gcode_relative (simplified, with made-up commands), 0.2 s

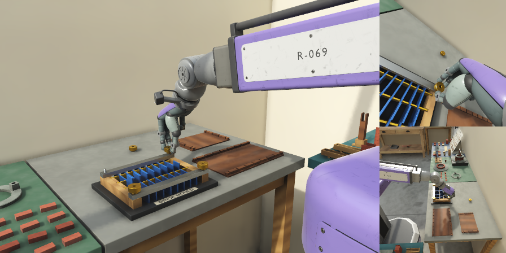R 660 80 58, -1 1 -100, 100 0 -1, 17, tips 15 31 121, 24 64 123, 6 62 122, -8 29 64, -17 31 56. Base. Camera -57 437 337, 83 -49 -27, -51 -86 -1

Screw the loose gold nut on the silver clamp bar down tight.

G91 G1 X0.2 Y0.4 Z0.0 A0.1 B-0.1 C-22.0 S2.0
